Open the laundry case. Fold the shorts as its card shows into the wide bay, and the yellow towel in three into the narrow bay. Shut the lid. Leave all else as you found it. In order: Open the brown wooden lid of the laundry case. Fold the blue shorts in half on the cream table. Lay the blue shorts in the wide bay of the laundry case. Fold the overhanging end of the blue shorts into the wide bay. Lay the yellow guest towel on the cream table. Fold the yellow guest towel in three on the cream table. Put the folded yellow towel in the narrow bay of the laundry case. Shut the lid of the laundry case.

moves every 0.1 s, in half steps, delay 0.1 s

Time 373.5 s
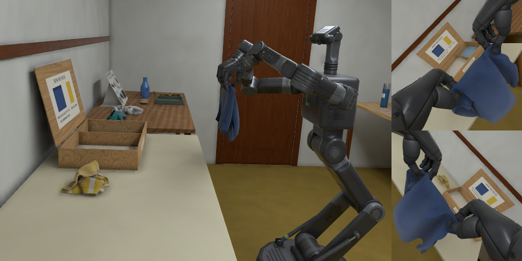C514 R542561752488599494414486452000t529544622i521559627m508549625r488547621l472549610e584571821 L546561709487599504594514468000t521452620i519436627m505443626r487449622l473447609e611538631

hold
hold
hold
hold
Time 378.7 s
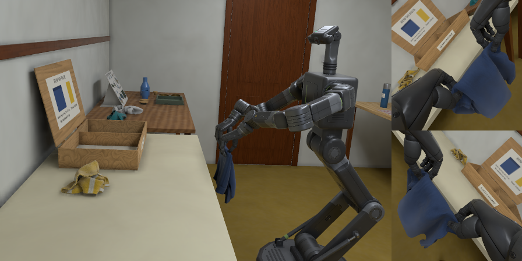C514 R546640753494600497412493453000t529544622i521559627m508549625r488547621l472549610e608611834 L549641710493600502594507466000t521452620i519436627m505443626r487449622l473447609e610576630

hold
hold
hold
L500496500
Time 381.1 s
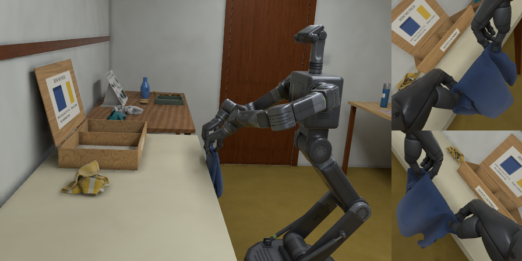C514 R528641751494600496412493453000t529544622i521559627m508549625r488547621l472549610e591611832 L531641708494600502594507466000t521452620i519436627m505443626r487449622l473447609e592576629

hold
hold
R500498500
hold
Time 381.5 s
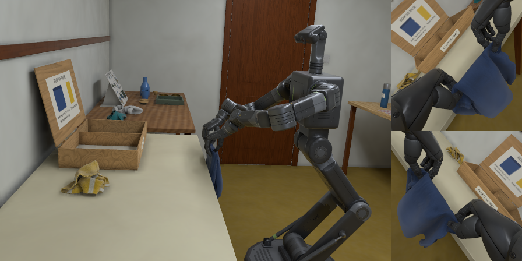C514 R529640752494600497412493453000t529544622i521559627m508549625r488547621l472549610e591611832 L532640708494600502594507466000t521452620i519436627m505443626r487449622l473447609e592576629

hold
R496500501 L496500501
R484506500 L484506500
R474512500 L476512499
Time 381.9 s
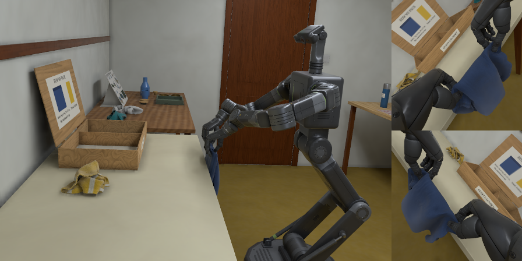C514 R528641751494600497412493453000t529544622i521559627m508549625r488547621l472549610e590611832 L531641708494600502594507466000t521452620i519436627m505443626r487449622l473447609e592576630

R472512500 L474512500
R471508498 L471510498
R473504498 L471504498500500502500
R471502498498500502500 L471500498
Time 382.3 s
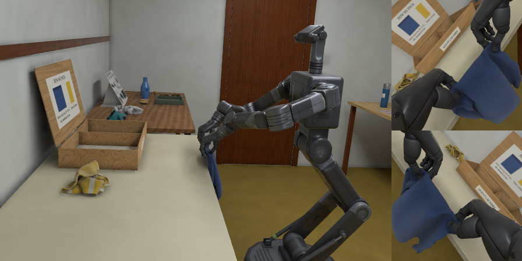C514 R522643751494600497412493453000t529544622i521559627m508549625r488547621l472549610e589611829 L525644708494600502594507466000t521452620i519436627m505443626r487449622l473447609e590577632

R470500500 L471500498501500504500
R469498498499500504500 L469500498
R469500498 L469500498
R469500498 L469500498502500502500
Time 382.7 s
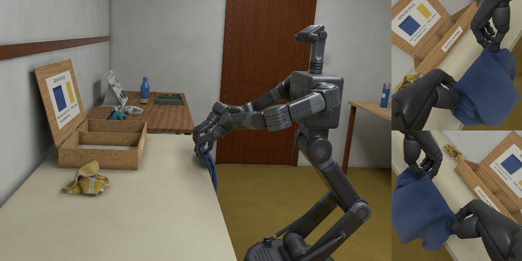C514 R515644750492600496412491453000t529544622i521559627m508549625r488547621l472549610e587610826 L518644707492600503594508466000t521452620i519436627m505443626r487449622l473447609e588578635

R470500500498502502500 L467500496503498504500e491498511
R469500498 L469500496e490496513
R470500500 L469498498501500504500e490496513
R469498498501500504500 L469498498
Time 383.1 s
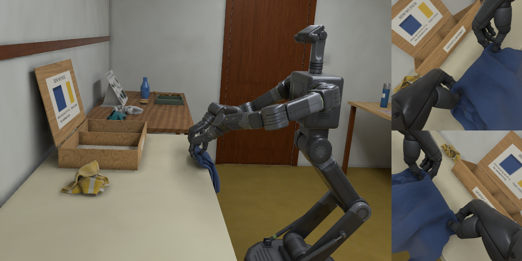C514 R509645750492600495412490453000t529544622i521559627m508549625r488547621l472549610e584609823 L512645707491600504594510466000t521452620i519436627m505443626r487449622l473447609e586577637

R469500498 L471500498
R469498498498500502500 L469496498
R468496500 L469498498500500502500
R469498498 L469498498
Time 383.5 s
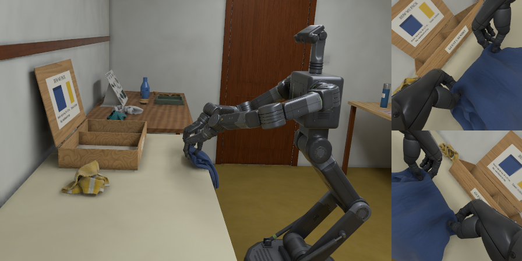C514 R502645750490599495412489453000t529544622i521559627m508549624r488547621l472549610e582608820 L505645706490599504594511466000t521452620i519436627m505443626r487449622l473447609e584577641

R469498498500500502500 L469498498500500502500
R469498498 L469496496
R469498498498502502500 L469498498501500504500
R469498498498502502500 L469498498
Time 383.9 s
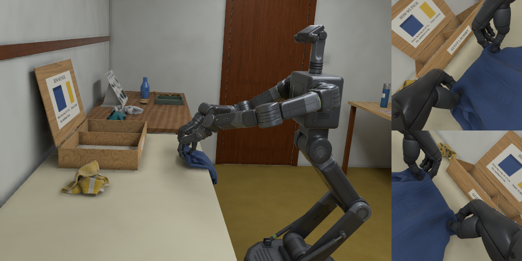C514 R495645749490599494413488453000t529544622i521559627m508549624r488547621l472549610e579606816 L498645706489599504593511466000t521452620i519436627m505443626r487449622l473447609e582577644

R470496500 L469498498
R469498498501500504500 L469498498
R470498500 L469498498500498502500
R471498498 L471498498
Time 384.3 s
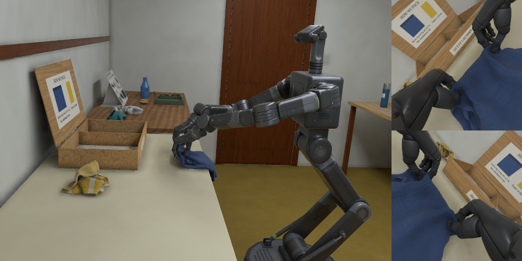C514 R488646749488599494413487453000t529544622i521559627m508549624r488547621l472549610e576604812 L491645705488599504593513466000t521452620i519436627m505443626r487449622l473447609e579578649

R469496498498500502500 L471498498500500502500e488498528
R478498499 L477498497
L490496499500500502500
hold
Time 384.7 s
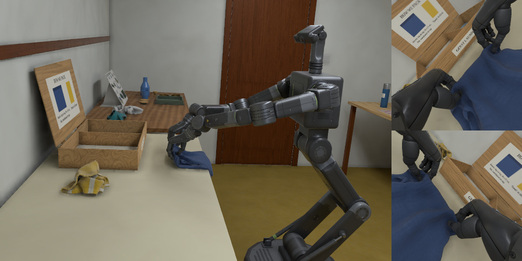C514 R482645748488599493413486453000t529544622i521559627m508549624r488547621l472549610e574602808 L486646705487599505593513466000t521452620i519436627m505443626r487449622l473447609e578577653

hold
hold
hold
hold
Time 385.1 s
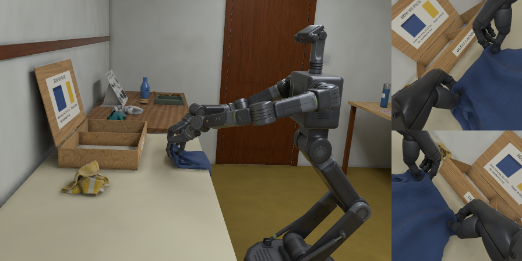C514 R483645748487599493413486453000t529544622i521559627m508549624r488547621l472549610e574602808 L486645705487599505593514466000t521452620i519436627m505443626r487449622l473447609e578578653

hold
R502498500 L504498499
hold
L502498500
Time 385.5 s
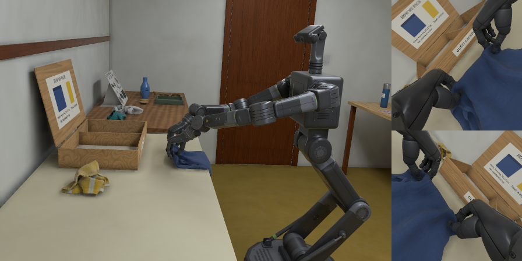C514 R483646748487599493413486453000t529544622i521559627m508549624r488547621l472549610e574602808 L486646705487599505593514466000t521452620i519436627m505443626r487449622l473447609e578578653

hold
hold
hold
hold
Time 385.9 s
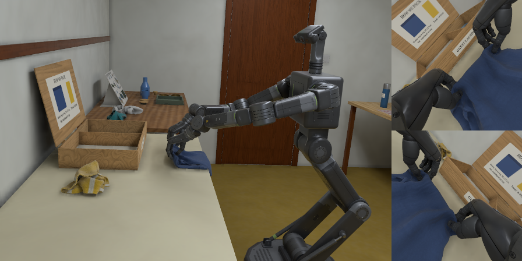C514 R483646748487599493413486453000t529544622i521559627m508549624r488547621l472549610e574602808 L486646705487599505593514466000t521452620i519436627m505443626r487449622l473447609e578578653

hold
hold
hold
R502498502
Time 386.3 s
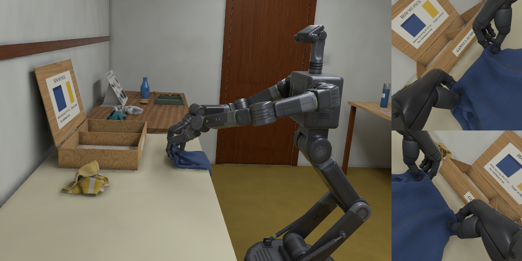C514 R483646748487599493413486453000t529544622i521559627m508549624r488547621l472549610e574602808 L486646705487599505593514466000t521452620i519436627m505443626r487449622l473447609e578578653

hold
hold
hold
hold
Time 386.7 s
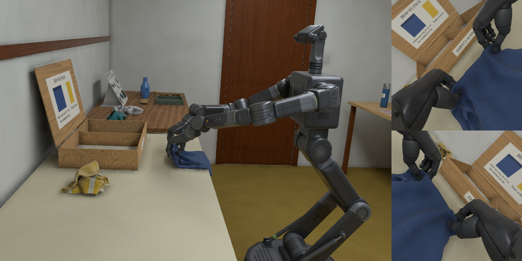C514 R483646748487599493413486453000t529544622i521559627m508549624r488547621l472549610e574602808 L486646705487599505593514466000t521452620i519436627m505443626r487449622l473447609e578578653

hold
hold
hold
hold
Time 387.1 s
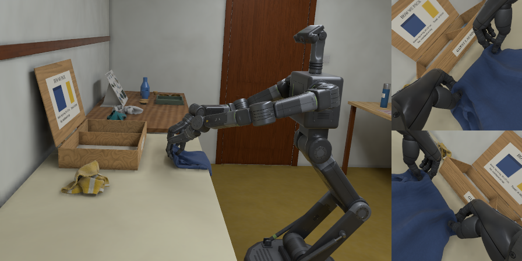C514 R483646748487599493413486453000t529544622i521559627m508549624r488547621l472549610e574602808 L486646705487599505593514466000t521452620i519436627m505443626r487449622l473447609e578578653

hold
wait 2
R492498499 L494498499
R484500498 L486500498
R480500499 L480502499
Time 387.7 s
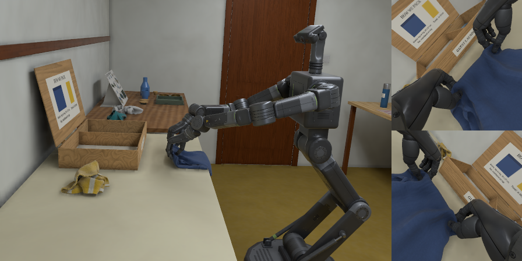C514 R481646748487599493413486453000t529544622i521559627m508549624r488547621l472549610e573602806 L485646705487599505593514466000t521452620i519436627m505443626r487449622l473447609e577578655

R480500501 L480502499
R480500499 L480500499
R480500499 L480498499
R478498499 L480498499
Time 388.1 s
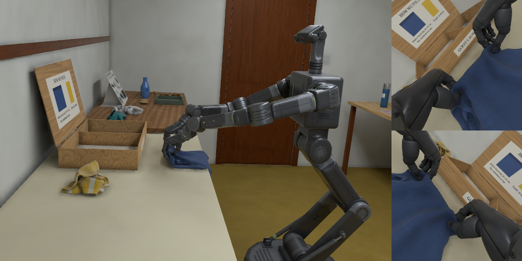C514 R477647748488599493413486453000t529544622i521559627m508549624r488547621l472549610e571599801 L480647704487599505593514466000t521452620i519436627m505443626r487449622l473447609e576580660

R478500499 L480500499
R480502499 L480500499
R482500500 L484500498
R490498499 L490498499
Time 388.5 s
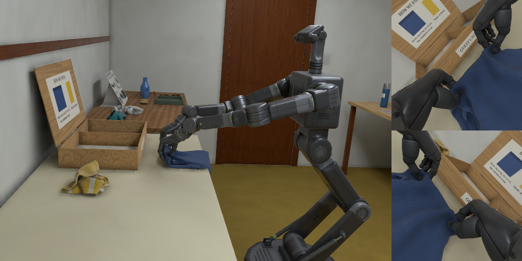C514 R472647747488599493413486453000t529545622i521559627m508549624r488547621l472549610e569595795 L475647704487599505593514466000t521452620i519436627m505443626r487449622l473447609e574582667

L498498500
hold
hold
R504498501
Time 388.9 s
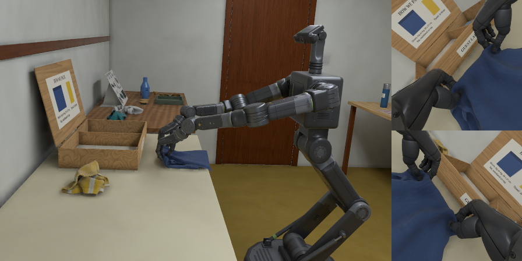C514 R471647747487599493413486453000t529545622i521559627m508549624r488547621l472549610e569594794 L474647704487599505593514466000t521452620i519436627m505443626r487449622l473447609e574582669

hold
R504498501500500498500t493534479 L504498499i501527489
R502498500t491527485i498476490m497495496r499504501l499504500 Lt499478488i501524491m500509495r500497500l499497501
R500496500t488503497i500496497m497509500r499515502l498516501 L502496500t496501499i503509496m499495498r500488501l498488502
R500496500t486479502i500512499m498523502r499525501l499524501 L500496500t494525504i505492499m499481501r500477500l498480501
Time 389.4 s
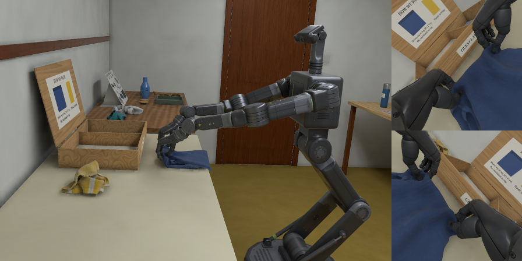C514 R470648748488599493413487453000t530544622i523559627m505550624r487552622l471554610e568594793 L474647704487599505593514466000t523453620i520436627m505442626r487445622l472443610e574583669

R500494500t485473502i498517498m499525501r499527501l501523500 L500496502t492530504i501487499m499485499l499480500
R500494500t488471502i499518498m499521500r501516499l501512499 L500496500t493531502i501485499m500485499r501489499l501487499
R500494500t496486501i499510499m499509500r501507499l502508499 L500494500t497515501i500491500m500494499r500494499l502492499
Rt500497500i500502500l501504499 Lt499504500i500498500r500496500l501496499
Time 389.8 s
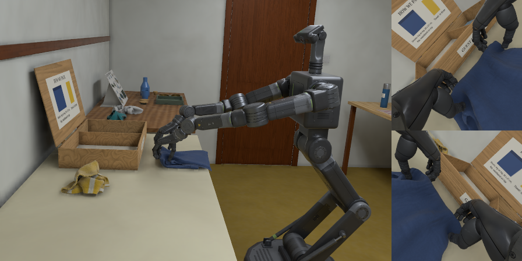C514 R470647748488599493413486453047t513515624i521578625m504577625r487576622l472576610e568593792 L473647704487599505593514466047t514485624i521423625m504424625r488426622l472423610e574583671

R500496500m500499500 L502496500t501498500
R500496500502500500500 L500496500i500502500
L500496500
R502496500 L500494500t500499500
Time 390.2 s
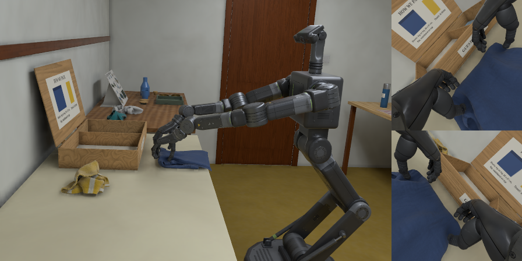C514 R469647747488599494413487453044t515517624i521576626m504576625r487577622l472579609e567591790 L472647704487599505593514466045t515483624i521424625m504423625r487423622l472421609e574583673

R500496502
L502496502
hold
hold
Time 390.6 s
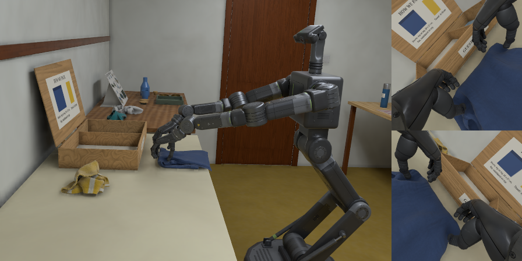C514 R468647747488599494413487453044t515517624i521576626m504576625r487577622l472579609e567590789 L472647704487599505593514466044t515483624i521424625m504423625r487423622l472421609e574583675

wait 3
R506496499 L506494499
R506494499 L508492499
hold
hold
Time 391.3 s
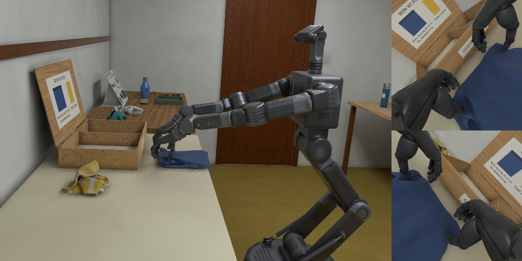C514 R469647747488599494413487453044t515517624i521576626m504576625r487577622l472579609e567591790 L472646704487599505593514466044t515483624i521424625m504423625r487423622l472421609e574583673

hold
R500466502 L500466500
R500436502498500500500 L498436500
R509424505498502502500 L510424497500498502500e498452452
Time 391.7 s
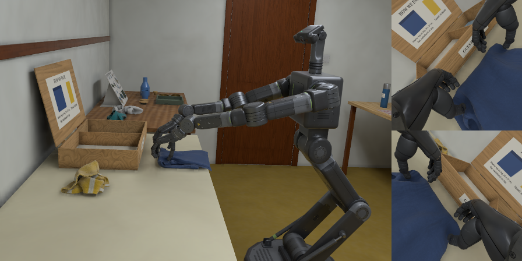C514 R468643747488599494413487453044t515517624i521576626m504576625r487577622l472579609e567589792 L471643704487599505593514466044t515483624i521424625m504423625r487423622l472421609e573579671

R530440510498504502500 L530440496500496502500
R551456515498506502500e515524581 L553456491500494502500
R567470519498506502500 L572470492500494502500
R578476522498508502500 L582476491503492504500
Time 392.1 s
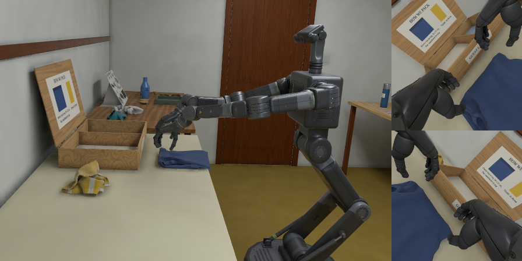C514 R475632750486599493411485456044t515517624i521576626m504576625r487577622l472579609e570594808 L478632702485599504594515469044t515483624i521424625m504423625r487423622l472421609e576569653

R577474520498508502500 L582474491503492504500
R577474520498508502500 L582474491502492502500
R575476520498508502500 L578476492502492502500
R575476520498508502500 L578476492502492502500e531488449
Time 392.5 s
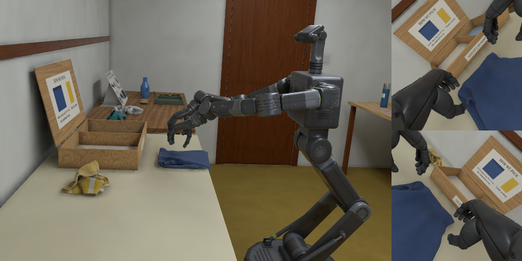C514 R490627754483598493409482462044t515517624i521576626m504576625r487577622l472579609e577600822 L494627700482598504595518475044t515483624i521424625m504423625r487423622l472421609e584566638

R573476520498506502500 L578478492500492502500e532490453
R573474520498506502500 L578476492500492502500e534490455
R575474520500508502500 L578476492500492502500e535496459
R575474520500508502500 L577474490500492502500e535494461
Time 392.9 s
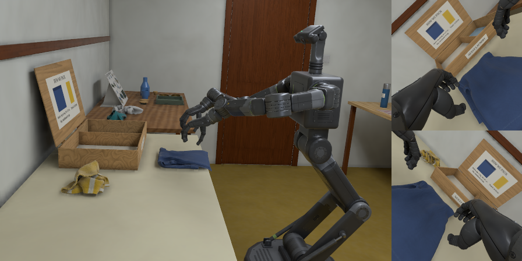C514 R505622758481598493408479467044t515517624i521576626m504576625r487577622l472579609e584602832 L510622698479598504596521481044t515483624i521424625m504423625r487423622l472421609e591564628

R573476520498508502500 L577478490500494502500e534496465
R576478522498508502500 L577478490500492502500e534494465
R573476520498508502500 L575476490500492502500e530494472
R573476520500508502500 L575476490500492502500e532494469
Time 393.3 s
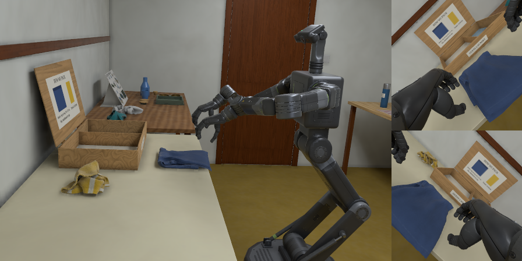C514 R521617763478597493407477473044t515517624i521576626m504576625r487577622l472579609e590603840 L526617696477597503596523487044t515483624i521424625m504423625r487423622l472421609e598563621

R573474520500508502500e522492531 L575474490501492504500e533494473
R575474520498508502500e522490531 L577476490501492504500e531496476
R571476519498506502500 L574478492500494502500e528498480
R546488512500504502500 L548488496500496500500e516500488
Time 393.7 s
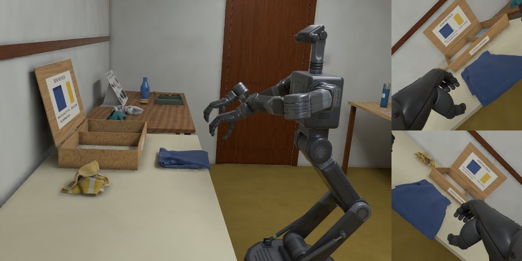C514 R536612767475597494406475479044t515517624i521576626m504576625r487577622l472579609e595601846 L541613694474596502596526492044t515483624i521424625m504423625r487423622l472421609e605563616

R515492506 Le504496497
L500500500
hold
hold
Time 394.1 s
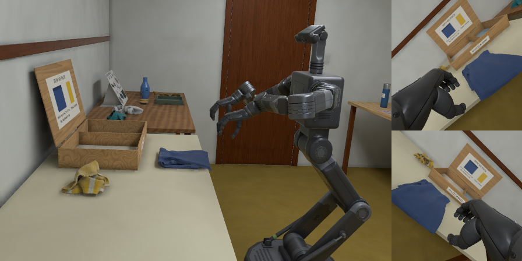C514 R539611768474597494406474480044t515517624i521576626m504576625r487577622l472579609e595601847 L545612693474597502596526494044t515483624i521424625m504423625r487423622l472421609e606562615

R502498500
hold
R500500498 L500500502
L498500502
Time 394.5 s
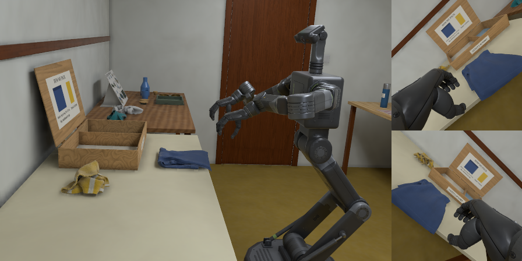C514 R539611768475597494406474480044t515517624i521576626m504576625r487577622l472579609e595601847 L545612693474597502596526493044t515483624i521424625m504423625r487423622l472421609e606562615

hold
hold
hold
R503524496497502508500t500497500i500503500m500503500r500503500l500503500 L503522510501498510500t500503500i500497500m500497500r500497500l500497500
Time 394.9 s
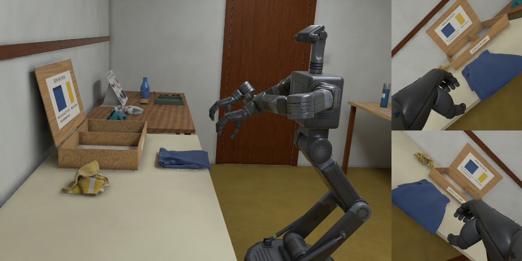C514 R539611768475597494406474480044t515517624i521576626m504576625r487577622l472579609e595601846 L544612693474597502596526493044t515483624i521424625m504423625r487423622l472421609e605562616

R505548489496502519500 L502548518500498518500
R506564487497502523500 L503564524501498524500m500498500
R506562487495502523500 L501560524501498524500
R506562485495502523500 L503562526501498524500e483562524
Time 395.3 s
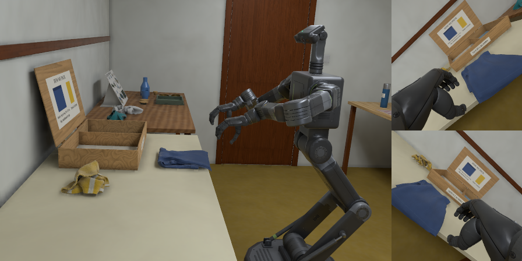C514 R539621766463593493409462482050t515514624i521579626m504579625r487580622l472581609e603609847 L544621697462592502592538495049t515485624i521421625m504421625r487420622l472418609e602573619

R504560485495502525500 L501560524501498524500e486560528
R504562485495502525500 L501562524501498524500e488564530
R504564485495502523500 L501562522501498524500e492564531
R502562488497502523500 L501560520501498524500e496562533
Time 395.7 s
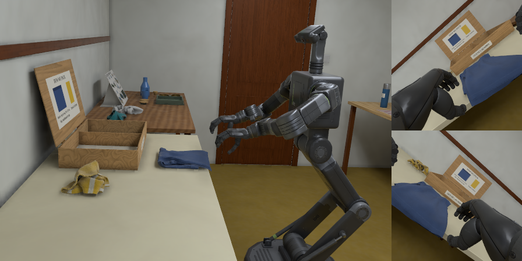C514 R539634763448585490416447484050t515514624i521579626m504579625r487580622l472582609e613618845 L544634702447585502585553497050t515485624i521421625m504421625r487420622l472418609e600586625

R499562490497502523500 L498562518501498522500e498558533
R495562493496500519500 L495562511501500520500e502550528
R492564497496500517500 L490562503500500516500e503544524
R490564499498500514500 L488564500502500514500e505540522
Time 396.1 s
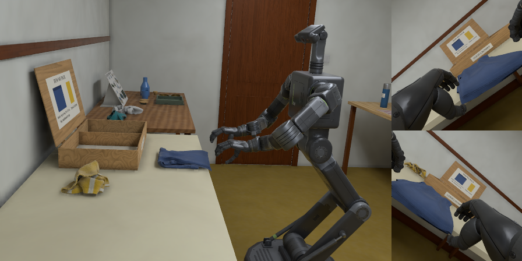C514 R538647761437576488425436487050t515514624i521579626m504579625r487580622l472582609e621624842 L542647705435576502576565498050t515485624i521421625m504421625r487420622l472418609e600597631

R490560499498500514500 L488560500502500514500e505538524
R492536499 L494538499
R498514500
L500500500500500500500
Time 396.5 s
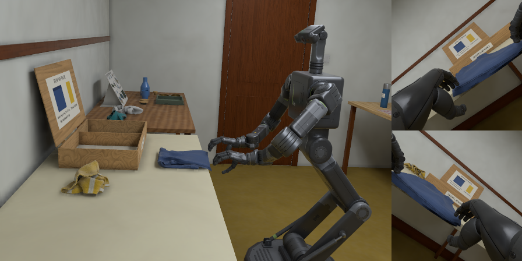C514 R536657761431571487430430487050t515514624i521579626m504579625r487580622l472582609e624627839 L540657705429571502571571498050t515485624i521421625m504421625r487420622l472418609e601602634

hold
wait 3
R498498500 L498498498
hold
R498498500
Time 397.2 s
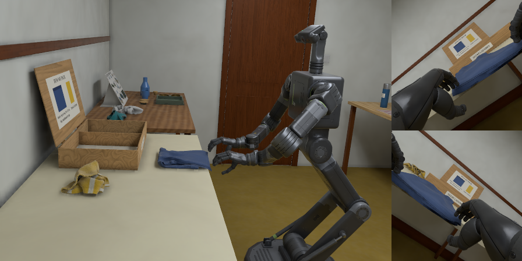C514 R536657761431571488430430487050t515514624i521579626m504579625r487580622l472582609e623627839 L540657705429571502571571498050t515485624i521421625m504421625r487420622l472418609e601602634

L500500500
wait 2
R498500498 L498498500
R494500499 L494498499
R490498499 L490498499
